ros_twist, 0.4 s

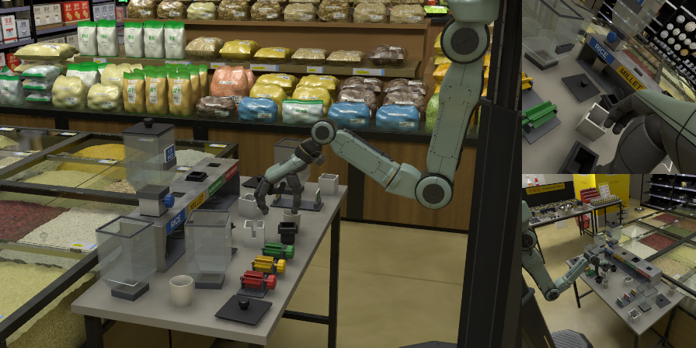R 500 -225 823, 1 -1 -100, 94 -34 1, 65, tips 19 14 149, 30 98 150, 8 98 150, -14 49 79. Base. Camera 1031 1436 1512, -26 -91 -32, -96 28 -1

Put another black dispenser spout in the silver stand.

twist: {linear: {x: -0.038, y: 0.042, z: -0.019}, angular: {x: 0.01, y: 0.00, z: 0.03}}
gripper: {position: 0.065}
thumb: {thumb_x: 0.000, thumb_y: 0.000, thumb_z: 0.000}
index: {index_x: 0.000, index_y: 0.000, index_z: 0.000}
middle: {middle_x: 0.000, middle_y: 0.000, middle_z: 0.000}
ring: {ring_x: 0.000, ring_y: 0.000, ring_z: 0.000}
cmd_vel: {linear: {x: 0.000, y: 0.000}, angular: {z: 0.000}}
